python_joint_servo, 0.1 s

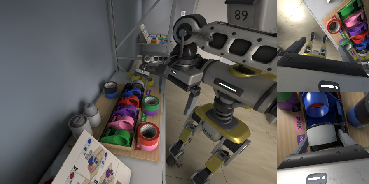R joints 112 132 -110 110 104 -69 -79, 256 -508 74, 52 30 -80, 75 -61 26, 95. L joints 130 6 -99 74 129 -97 68, 402 -22 343, 0 0 -100, 0 -100 0, 110. Torso joints 449. Base. Camera 662 192 605, -41 -70 -59, -87 50 1
right.servo_j([1.960, 2.299, -1.924, 1.924, 1.815, -1.198, -1.384])
right.gripper.move(0.095)
left.servo_j([2.270, 0.107, -1.721, 1.296, 2.257, -1.700, 1.181])
left.gripper.move(0.110)
torso.move(0.449)
base.move(0.000, 0.000, 0.000)

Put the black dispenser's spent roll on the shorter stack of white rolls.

right.servo_j([1.959, 2.299, -1.921, 1.924, 1.816, -1.200, -1.382])
right.gripper.move(0.070)
